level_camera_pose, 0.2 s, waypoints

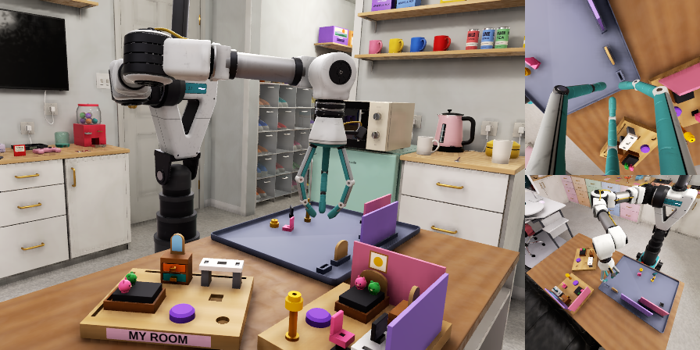R 138 241 831, -1 100 0, -15 0 -99, 28, tips 0 -21 199, 18 10 200, -18 10 200. Base. Camera 374, 1 20 98, 100 -3 0
R534560458499600500485500401028t500500500i500500500m500500500 B500500500

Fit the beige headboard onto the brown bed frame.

R546562464500600500482500402028t500501500
